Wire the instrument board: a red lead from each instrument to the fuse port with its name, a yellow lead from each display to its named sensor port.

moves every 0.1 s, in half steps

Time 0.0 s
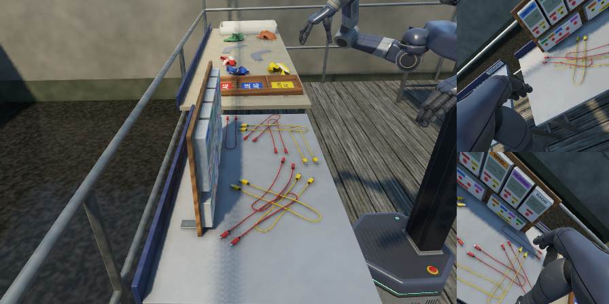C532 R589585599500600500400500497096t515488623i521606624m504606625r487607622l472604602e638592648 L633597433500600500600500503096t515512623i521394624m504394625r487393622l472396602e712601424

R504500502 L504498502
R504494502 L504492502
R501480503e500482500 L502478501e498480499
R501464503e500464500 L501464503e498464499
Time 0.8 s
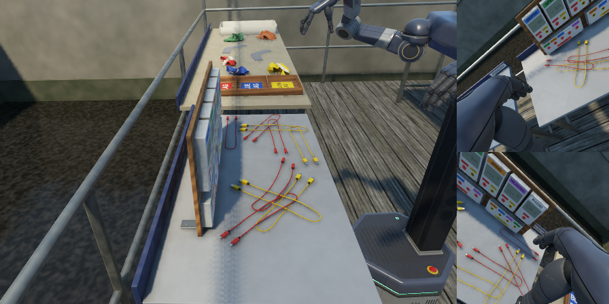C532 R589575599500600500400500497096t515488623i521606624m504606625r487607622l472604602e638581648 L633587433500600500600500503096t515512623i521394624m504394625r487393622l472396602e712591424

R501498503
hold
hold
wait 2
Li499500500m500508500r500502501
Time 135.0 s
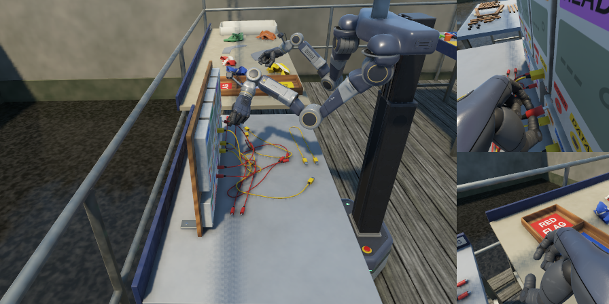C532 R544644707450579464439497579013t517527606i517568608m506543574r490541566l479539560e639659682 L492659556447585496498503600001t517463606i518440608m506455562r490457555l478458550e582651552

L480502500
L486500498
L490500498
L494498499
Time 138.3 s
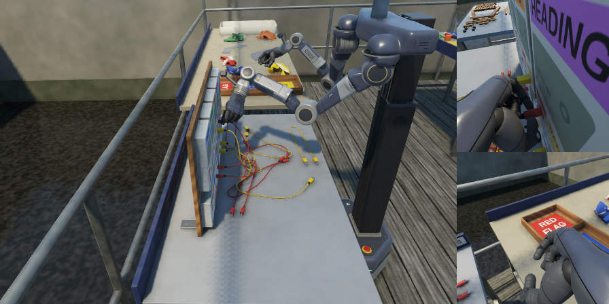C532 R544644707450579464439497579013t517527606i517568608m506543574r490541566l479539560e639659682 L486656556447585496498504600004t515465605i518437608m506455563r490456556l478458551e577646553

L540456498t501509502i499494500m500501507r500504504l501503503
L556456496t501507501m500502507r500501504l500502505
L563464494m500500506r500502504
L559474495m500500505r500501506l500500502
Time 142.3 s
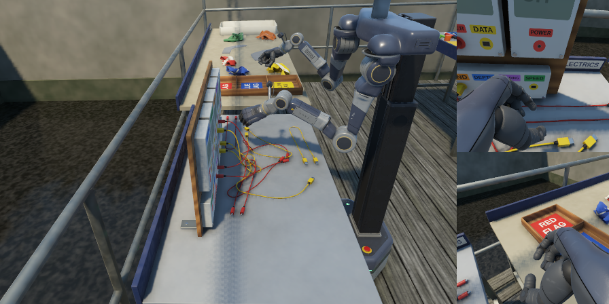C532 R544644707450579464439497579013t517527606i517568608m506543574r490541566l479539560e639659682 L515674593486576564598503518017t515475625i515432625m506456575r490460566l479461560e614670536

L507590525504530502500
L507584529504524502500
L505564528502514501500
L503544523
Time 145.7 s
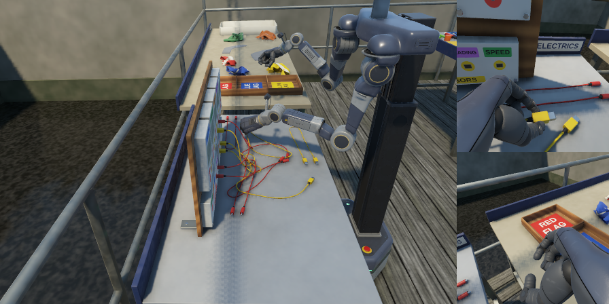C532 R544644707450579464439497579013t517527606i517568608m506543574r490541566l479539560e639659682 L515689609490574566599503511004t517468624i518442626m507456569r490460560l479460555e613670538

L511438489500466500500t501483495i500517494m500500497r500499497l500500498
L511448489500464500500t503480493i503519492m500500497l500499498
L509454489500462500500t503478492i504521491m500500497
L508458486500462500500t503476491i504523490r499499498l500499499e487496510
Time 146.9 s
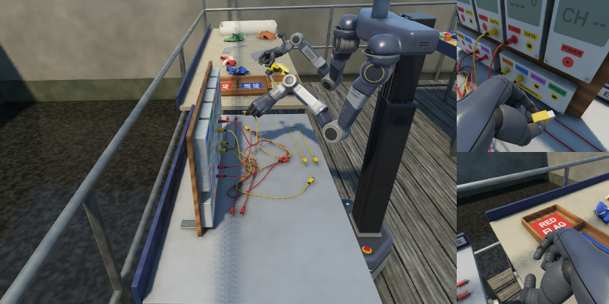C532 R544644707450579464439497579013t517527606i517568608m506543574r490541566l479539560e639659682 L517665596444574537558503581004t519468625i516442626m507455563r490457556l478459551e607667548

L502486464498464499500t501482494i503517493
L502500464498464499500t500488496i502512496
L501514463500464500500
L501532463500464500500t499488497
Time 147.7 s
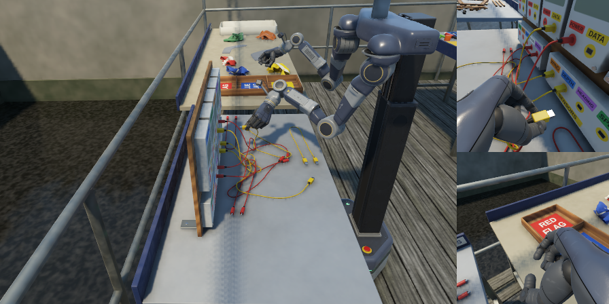C532 R544644707450579464439497579013t517527606i517568608m506543574r490541566l479539560e639659682 L514677580433575502508504600005t519468625i516441626m507455563r490457556l478459551e603664554

L436544488500486500500t499486496i502514495
L440528494501494498500t500484495i503517494
L456516496t500481493i503519492
L477504499t500479492i504521491
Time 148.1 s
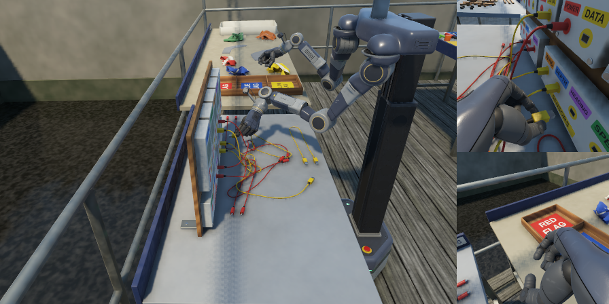C532 R544644707450579464439497579013t517527606i517568608m506543574r490541566l479539560e639659682 L501684578434575498500504600005t519468625i516442626m507455563r490457556l478459551e595658558

Lt500481493i504519492
Lt499488497i502513496
Li500513495
hold
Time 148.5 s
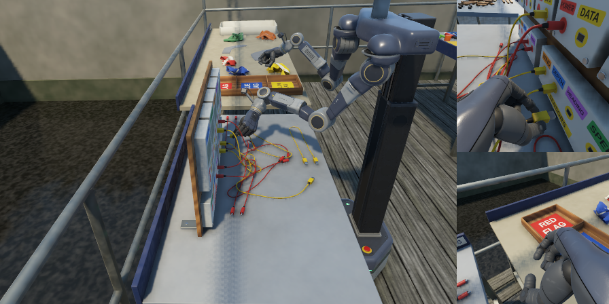C532 R544644707450579464439497579013t517527606i517568608m506543574r490541566l479539560e639659682 L500684578434575498501504600005t518468625i516442626m507455563r490457556l478459551e594658558

Lt500487496
hold
hold
L483502499500508504500
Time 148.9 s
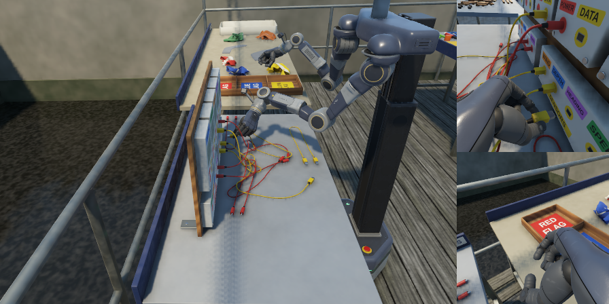C532 R544644707450579464439497579013t517527606i517568608m506543574r490541566l479539560e639659682 L500684578434575498501504600005t519468625i516442626m507455563r490457556l478459551e594658558

L466504498501514509500
L469504496499510506500t500486495i502514495
L479500498t500487496i502512496
L486498498
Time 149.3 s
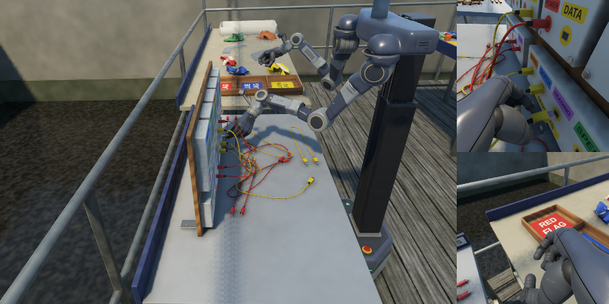C532 R544644707450579464439497579013t517527606i517568608m506543574r490541566l479539560e639659682 L494685578431572502508504600005t519468625i516442626m507455563r490457556l478459551e593657557

L489498500
L494498499i502513496
hold
Lt501485495i502516494
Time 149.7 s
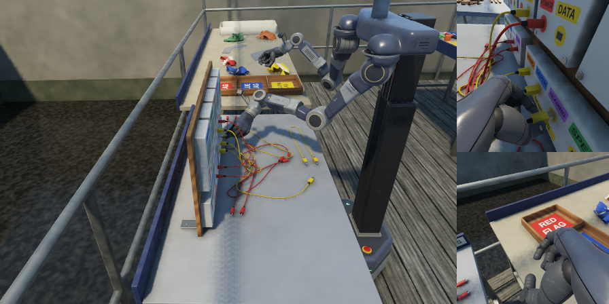C532 R544644707450579464439497579013t517527606i517568608m506543574r490541566l479539560e639659682 L492685578431573502507504600005t518468625i516441626m507455563r490457556l478459551e591656558

L499498497t501482495i503518493
Lt502477492i504523490
L497498503496498498500t504466484i507533482
L493496506491498496500t504460479i508539476
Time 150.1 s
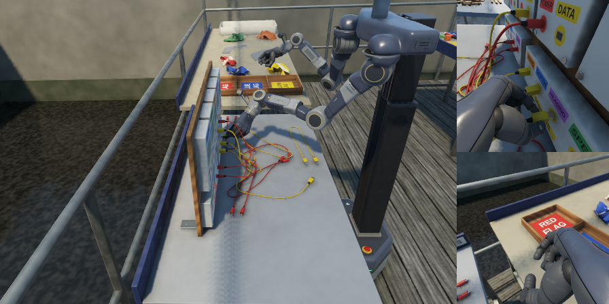C532 R544644707450579464439497579013t517527606i517568608m506543574r490541566l479539560e639659682 L492685578432573501507505600004t518467624i517442626m507455563r490457556l478459551e591655558

L489496506492498499500i507539475
L490498502t505461480
L490496502i509539476
L488496502
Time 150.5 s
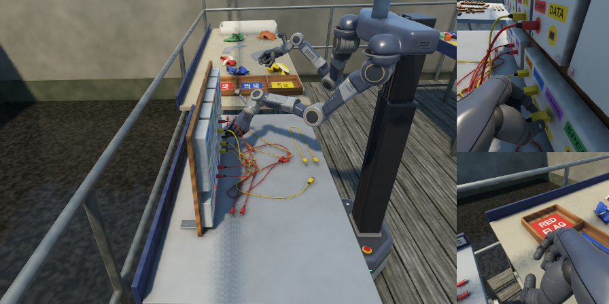C532 R544644707450579464439497579013t517527606i517568608m506543574r490541566l479539560e639659682 L491685579433574497505509599003t518466624i516441626m507455563r490457556l478459551e588653561

L486496503
L483498504
L481498505502502501500
L481496505
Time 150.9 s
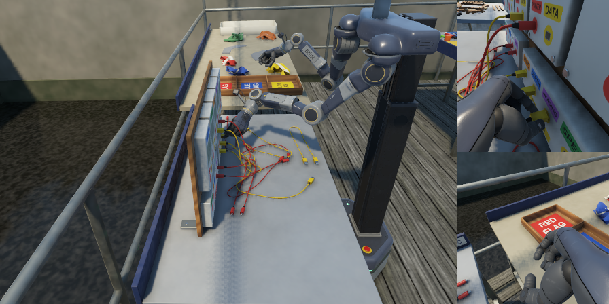C532 R544644707450579464439497579013t517527606i517568608m506543574r490541566l479539560e639659682 L489685579433574497505509599003t517465624i516441626m507455563r490457556l478459551e587651561

L482494506t503462479
L480494507
hold
L483496504
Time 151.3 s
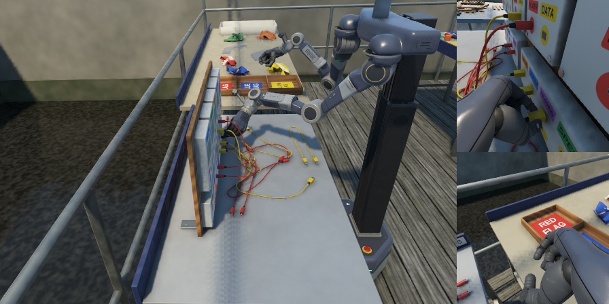C532 R544644707449579464439497579013t517527606i517568608m506543574r490541566l479539560e639659682 L488685580433574497505509599002t514463623i515438626m507455563r490457556l478459551e586650562

hold
hold
Rt500499501i500501502
Rt501493509i498509511
Rt500480517i497523517
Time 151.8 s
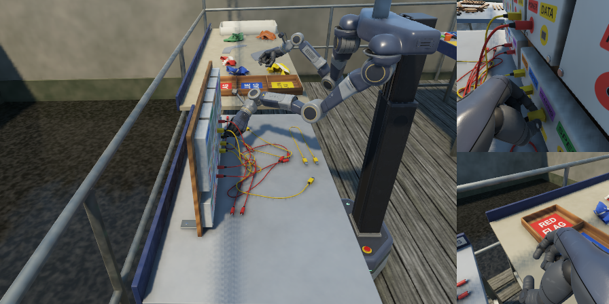C532 R544644707449579464439497579021t518522612i516574616m506543574r490541566l479539560e639659682 L488685580433574497505509600001t514463623i515438626m507455563r490457556l478459551e586650562

Rt499469516i498530513
Rt500470507i500523504
Rt498482500i501514499
Rt498492498
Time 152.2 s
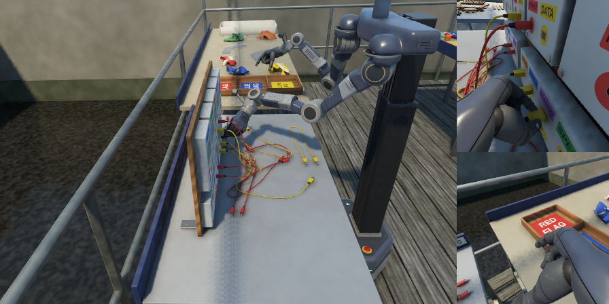C532 R544644707449579464439497579069t516490624i515604624m506543574r490541566l479539560e639659682 L488685580433574497505509600001t513463623i515438626m507455563r490457556l478459551e586650562

hold
hold
Rt500499500
R498504495500496500500t500512502i500487502 L488498502t504479492i505526490
R499512487500490500500t500517502i500482502 L496498498t500498499i500503499
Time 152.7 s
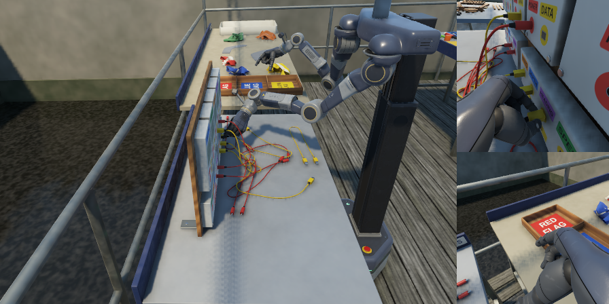C532 R544644707450578464438497578067t515491624i515602625m506543574r490541566l479539560e639659682 L488685580433574497505509600002t513463623i515438626m507455563r490457556l478459551e586650562

R500520480500482500500t500514501i500485501 L501498498t500501500i500499500
R501526472499472502500t500509500i500489500 L501498498t500502500i500497500
R506530466499468502500t500509500i500489500 L507486499t500503500i500497500
R508530462499466502500t500511500i500489500 L518464499t501507500i500495499m500500502r500501502l500501502
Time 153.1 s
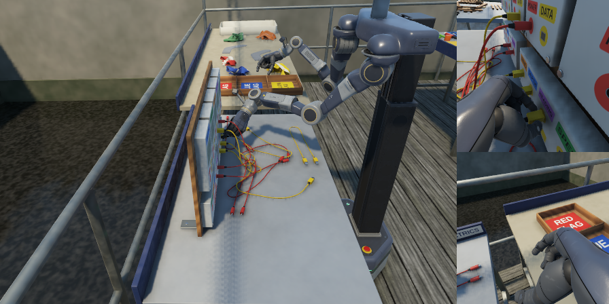C532 R544650701457578455425496565040t515508625i515583626m506543574r490541566l479539560e640661678 L488684580433574498506508599007t513466623i515434626m507455563r490457556l478459551e587651561

R508532460497464501500t500509500i500489500 L537450496t501507501i500497499m500501505r500502504l500501503
R509534458497464501500t500508500i500494500 L565446491i500499499m500503506r500503505
R507534457499464502500t500508500i500494500 L579444479t501503501i500501500m500501507r500501506l501501505
R506534455500464500500t500501500i500498500e503500499 L575440458500502500500m500502504
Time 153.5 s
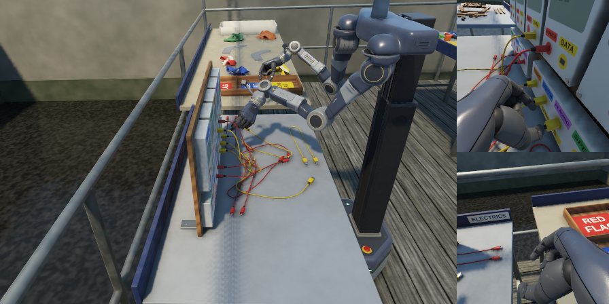C532 R546658692470577444410496543024t515519625i515572626m506543574r490541566l479539560e640663676 L500672578433574498507508599014t514473624i515432625m507458569r490460561l478460555e594658557

R506534455498464499500t501507498i501489498m500500499r500500499l500500499 L564436438501502498500m500500502r500500504l500501504
R508534456497464501500t500503500i500498500m499500500r500499500l501500500 L554434425501502498500m500500502l500500502
R506534455497464501500t501509498i501492498m500500499 L542438416501502498500r500500502
R506536455500466500500t501520495i502483495m500500497r500500498l500501498 L534448406501504498500r500500501l501500501
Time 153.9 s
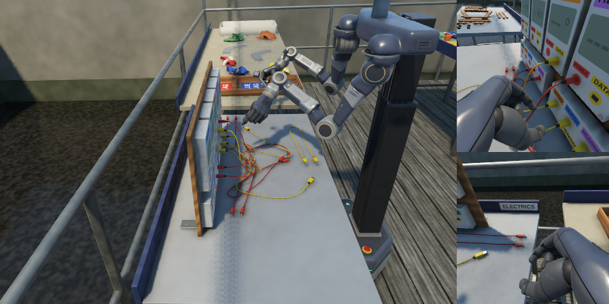C532 R548666682487576436401496516015t516525624i516566625m506543574r490540566l479539559e640663675 L512658563433575501509507599014t515474624i515432626m507458572r490460565l478461559e601664549

R506534455500466500500t499500500i499503500m500500501r500500501l500500501 L524462397501504498500m499499501
R509534454498464499500r500500501l500500501 L513476393501504498500m499499501
R509534454498464499500m500500502 L506486389501504498500
R507534453498464499500t500496501 L507490388501504498500m500499501
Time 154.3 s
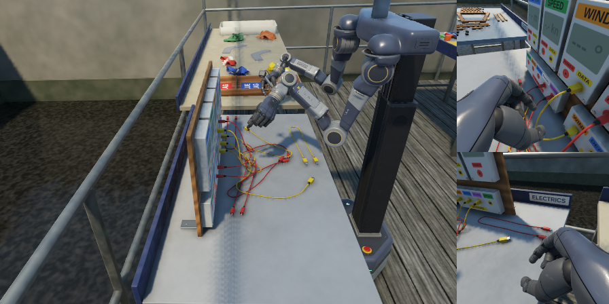C532 R550674672504575434401497490015t515526624i515568625m506543575r490540566l479539560e637662676 L516652541435576504513506599014t515474624i515432626m506457573r490460566l479461559e607667542

R507534453498464499500 L513490388501502498500
R506534455497466501500e484492513 L519490389501502498500
R507532457499468502500 L525490391501502498500
R508528462500470500500 L533488392500502500500
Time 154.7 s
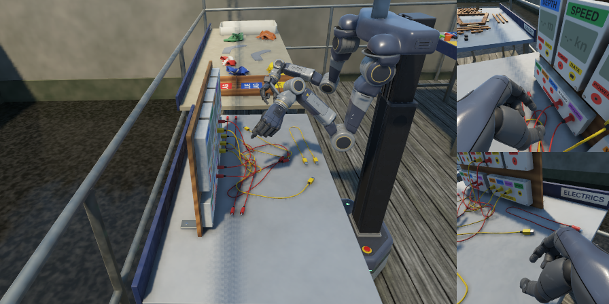C532 R552681663521574437407496464016t515525624i515569625m506543575r490540566l479539560e634661678 L519650517436577506515505599015t515474624i515432626m506456574r490460566l479461559e611669537

R506520470500478500500 L542486396500504500500
R504510485500490500500 L552486403501504498500
R502502496 L563486409
L573486416501502498500
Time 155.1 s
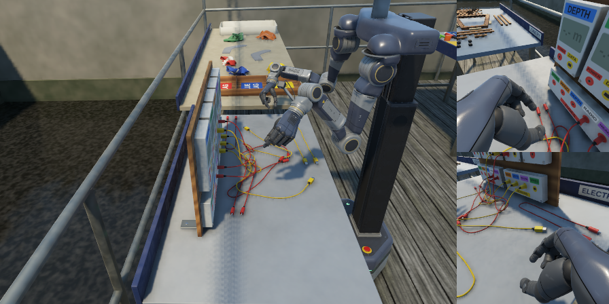C532 R553684659528574439411496455016t515525624i515569625m506543575r490540566l479539560e632661678 L530648495437577508518504598015t515474624i515432626m506456574r490460566l479461559e615670534

R502498501500500500500 L581488424501504498500
L585488430
R501498498 L581490437499502497500
L570492447
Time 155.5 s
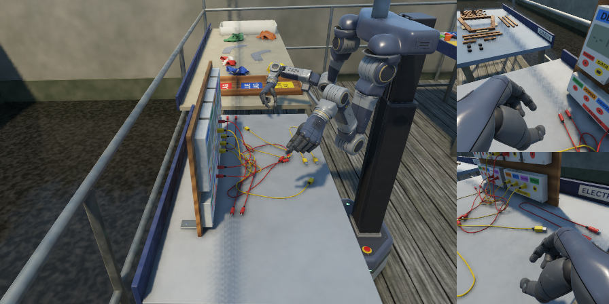C532 R553684659528574439411496454016t515525624i515569625m506543575r490540566l479539560e632661679 L548645480438578510520504598015t515474624i515432626m506456574r490460566l479461559e617671532

L551494463501502498500
L525496482
hold
hold
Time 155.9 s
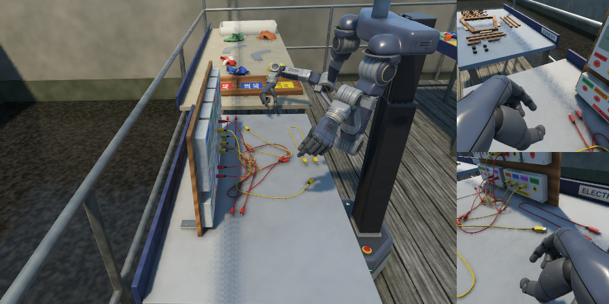C532 R553684659528574439411497455016t515525624i515569625m506543575r490540566l479539560e632661679 L554644475439579511521504598015t515474624i515432626m506456574r490460566l479461559e617670530

hold
hold
hold
R503500497
hold
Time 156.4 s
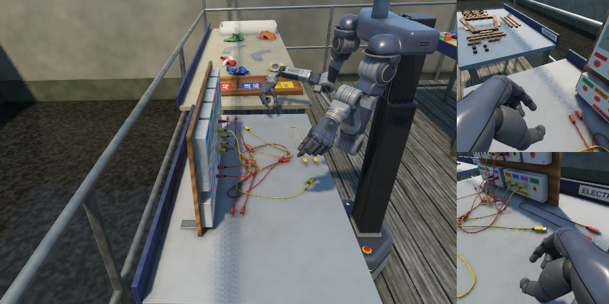C532 R553684659528574439411496455016t515525624i515569625m506543575r490540566l479539560e632661678 L554644475439579510521503598015t515474624i515432626m506456574r490460566l479461559e617670530

hold
hold
B500502499
B499507497
R501498498 B498515493
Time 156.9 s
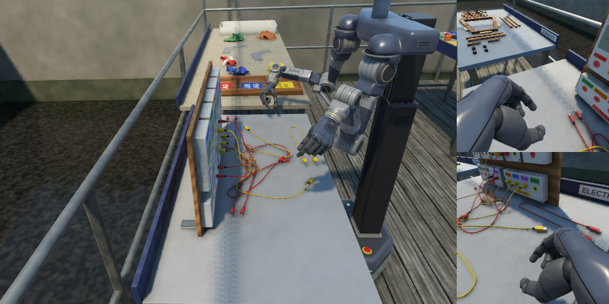C532 R553685658528574439411496455016t515525624i515569625m506543575r490540566l479539560e632661677 L553644475439579511522504598015t515474624i515432626m506456574r490460566l479461559e616670529

L502502494 B497523490
B496531486
B495539483
B494546479
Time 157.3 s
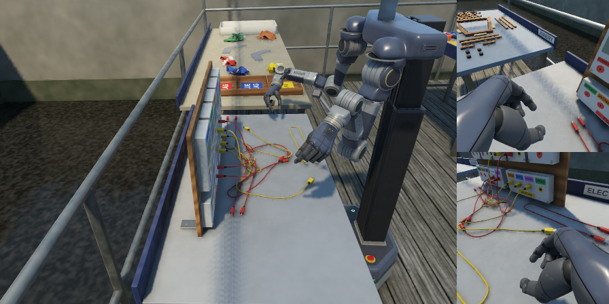C532 R558684647525574438409496459016t515525624i515569625m506543575r490540566l479539560e637661665 L550644464440579513526504596015t515474624i515432626m506456574r490460566l479461559e615670518

B494551477
B493556474
B493561472
B493564471
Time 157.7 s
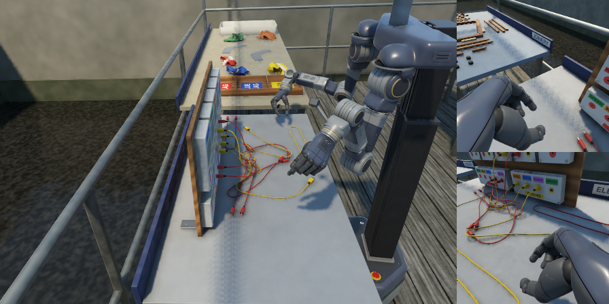C532 R565684629520574436406496467016t515525624i515569625m506543575r490540566l479539560e645661642 L542644447441579518534504594015t515474624i515432626m506456574r490460566l479461559e612670497

B493567470
B492569469
B492570468
B492569468
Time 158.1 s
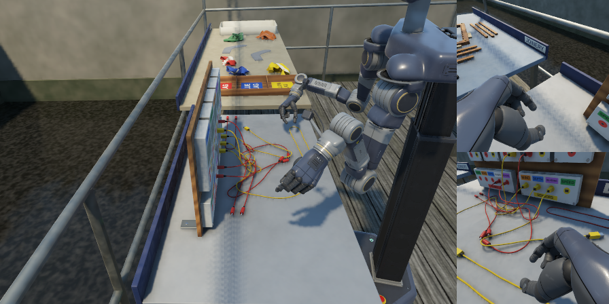C532 R571684607513574434403496476016t515525624i515569625m506543575r490540566l479539560e651661612 L530644428443579524543503590015t515474624i515432626m506456574r490460566l479461559e605670471

B492568469
B493566470
B493562472
B493558474
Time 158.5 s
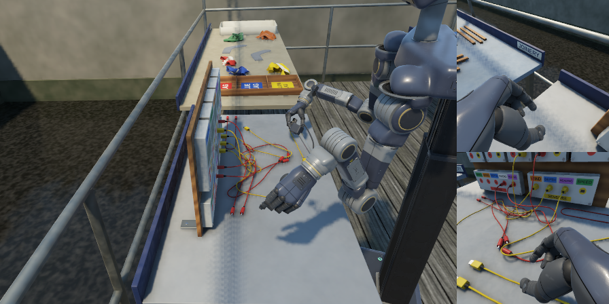C532 R574684585508574434401497485016t515525624i515569625m506543575r490540566l479539560e655661583 L518645411446579529551503586015t515474624i515432626m506456574r490460566l479461559e596670447

B494553476
B495547478
B495540481
B495534485
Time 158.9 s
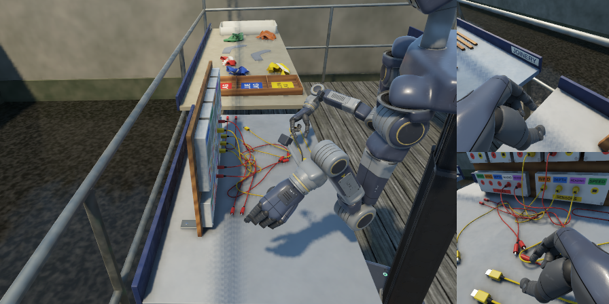C532 R576684570503574433400497491016t515525624i515569625m506543575r490540566l479539560e657661562 L508645400448579533556503583015t515474624i515432626m506456574r490460566l479461559e588670429

B496526488
B498518492
B499510496
hold
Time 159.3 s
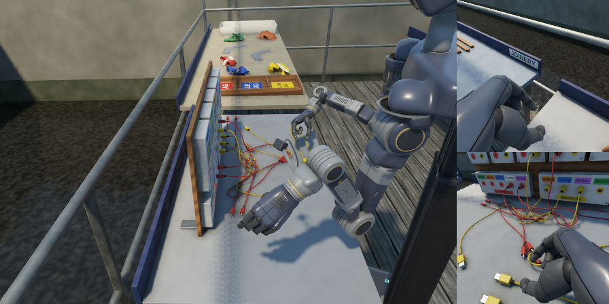C532 R576684565502574433400497493016t515525624i515569625m506543575r490540566l479539560e657661553 L505645396448579534558503581015t515474624i515432626m506456574r490460566l479461559e585670422

hold
hold
hold
hold
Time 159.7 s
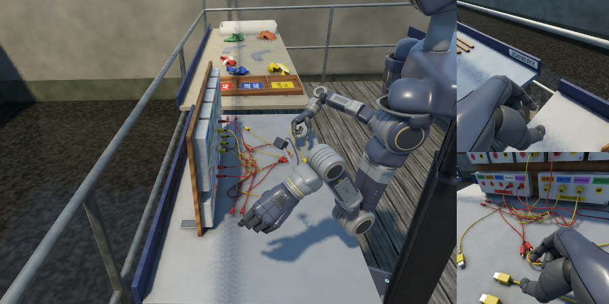C532 R576684566502574433400496493016t515525624i515569625m506543575r490540566l479539560e657661553 L505644397448579533558504581015t515474624i515432626m506456574r490460566l479461559e585670423

hold
hold
hold
R504518485
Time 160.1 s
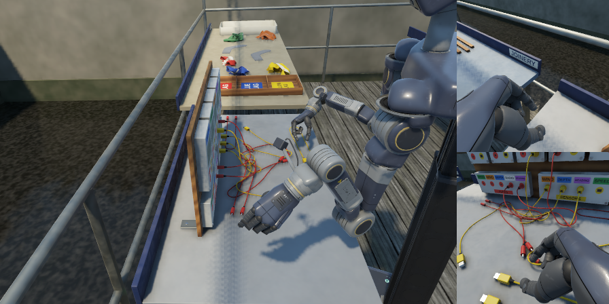C532 R576685565502574433400496493016t515525624i515569625m506543575r490540566l479539560e657661553 L505644396448579533558503582015t515474624i515432626m506456574r490460566l479461559e585670423

R506536470500502500500
R508536466
R507528473500502500500
R504516486
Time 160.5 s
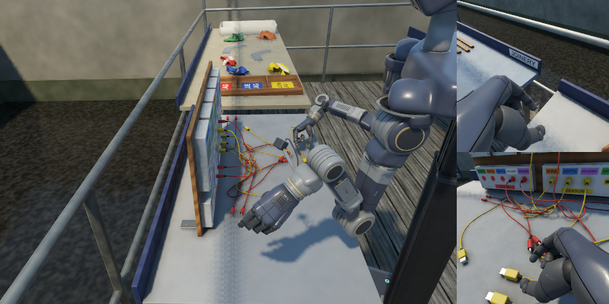C532 R577692559501574433400497495016t515525624i515569625m506543575r490540566l479539560e657665545 L505644396448579533558503582015t515474624i515432626m506456574r490460566l479461559e585670423

hold
hold
R501498498
R502500494
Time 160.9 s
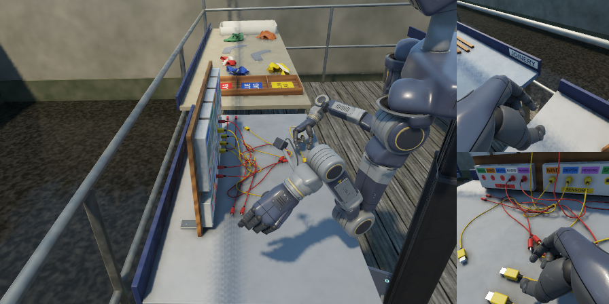C532 R577692559501574433400497495016t515525624i515569625m506543575r490540566l479539560e657665544 L505644396448579533558503581015t515474624i515432626m506456574r490460566l479461559e585670423

R502510475
R501520457
R501530457502498501500
R502536470
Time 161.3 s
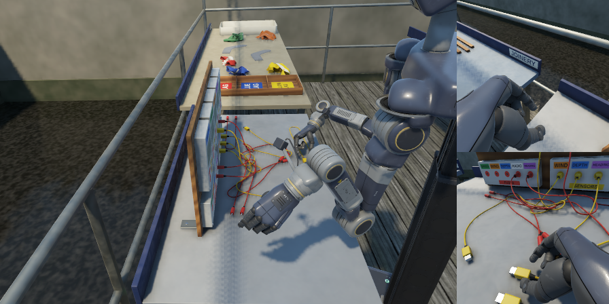C532 R577698551501575433400496494016t515525624i515569625m506543575r490540566l479539560e656668537 L505644396448579533558503582015t515474624i515432626m506456574r490460566l479461559e585670423

R501534483
R501526492
R503514497
R503506497
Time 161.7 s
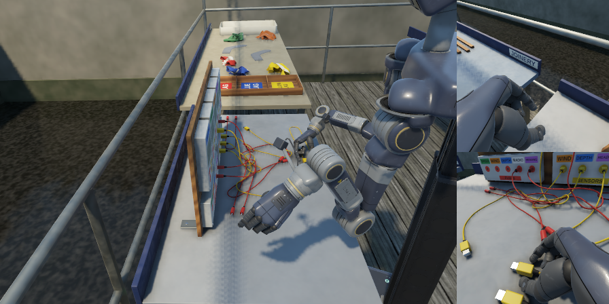C532 R577702550501575433400496494015t517526624i515569625m506543575r490540566l479539560e656669534 L505644396448579533558503581015t515474624i515432626m506456574r490460566l479461559e585670423

hold
Rt497498500
Rt497503500i500498500
Rt497504500i500497500
Rt498504500
Rt497504500i500497500
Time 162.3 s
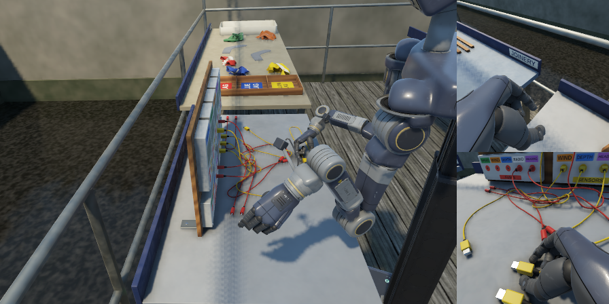C532 R578702550502575433400497494011t518528624i515566625m506543574r490540566l479539560e656669534 L505644396448579533558503581015t515474624i515432626m506456574r490460566l479461559e585670423

Rt497504500i500497500
Rt497504500i500497500
Rt497505500i500496501
Rt497506499i500496500
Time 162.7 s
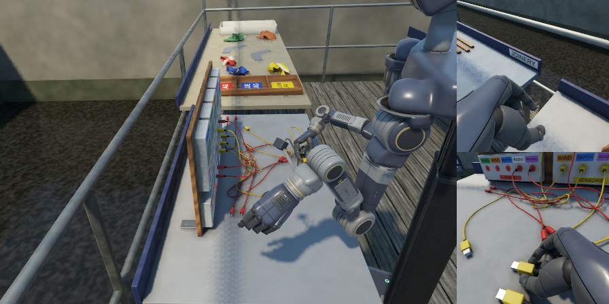C532 R577702550502575433400497494007t518531625i515563626m506543574r490540566l479539560e656669534 L505644396448579533558503581015t515474624i515432626m506456574r490460566l479461559e585670423

Rt497506499i501495500
Rt497501500
Rt498510497i501490497m500500499r500500499l500500499
Rt499519493i503481493m500500497r500500497l500500497
R501500498t500526489i504475489l501500497
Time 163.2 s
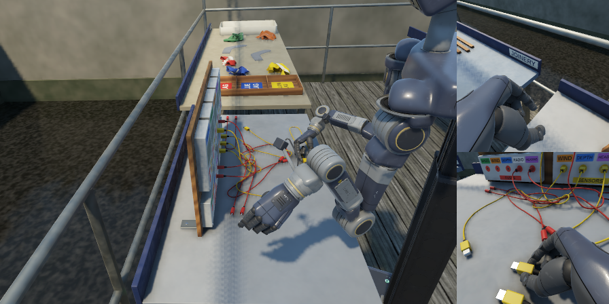C532 R577702550501575433400496494003t518533624i516560626m506543573r490540565l479539559e656669533 L505644396448579533558503581015t515474624i515432626m506456574r490460566l479461559e585670423

R501480498m500500497r500500497e506498507
R497454503500504500500i503475489m500500497r500500497l501501497
R483438519500514500500t501517494i500481492m500500497r500500497
R468434534500524500500t503510497i499487495m500500497r500500497l500500498
